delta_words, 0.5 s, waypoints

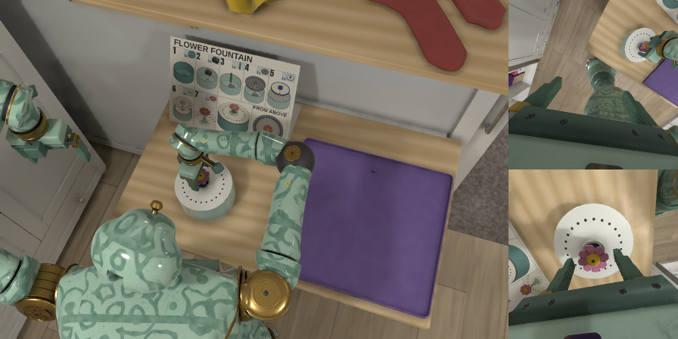R -230 1253 618, 0 100 0, -34 0 -94, 72. L -483 912 504, 1 100 0, 100 -1 -1, 110. Base. Camera 2279, -5 89 45, 100 6 0

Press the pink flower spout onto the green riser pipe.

R right 32 up 62 near 11 tipaway 0 L right 0 B500500500
